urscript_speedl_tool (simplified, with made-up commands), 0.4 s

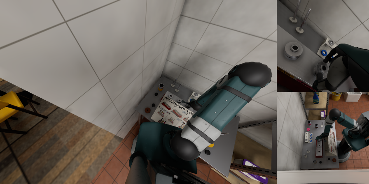R 469 818 330, -5 100 -5, 67 7 74, 21, tips 17 21 107, 17 71 108, 6 45 63. Base. Camera 931, 0 86 51, 100 0 0

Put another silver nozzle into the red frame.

speedl(in_tool([0.000, 0.000, 0.000, 0.00, 0.00, 0.00]), a=5)
rq_move(183)
set_thumb([-0.004, -0.021, 0.004])
set_index([-0.005, 0.023, 0.004])
set_middle([0.000, 0.000, 0.000])
set_base([0.000, 0.000, 0.000])
